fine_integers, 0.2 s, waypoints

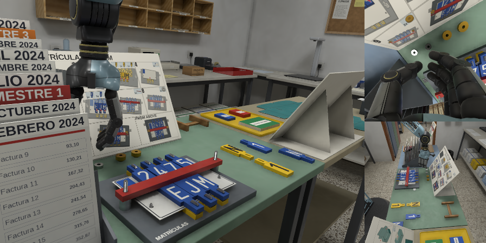R 731 362 94, -3 1 -100, -31 -95 0, 12, tips 0 -19 176, 30 16 178, 0 16 178, -30 16 178. Base. Camera 97 511 335, 82 -49 -29, -49 -87 9
73085,36222,9443,-31001,4845,412,1161,0,-1872,17563,3034,1649,17843,0,1618,17797,-3034,1648,17838,0,0,0

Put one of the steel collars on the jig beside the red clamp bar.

74579,38746,7114,-30843,4679,507,1141,0,-1807,17557,3034,1656,17838,0,1626,17792,-3034,1656,17833,-4,2,0
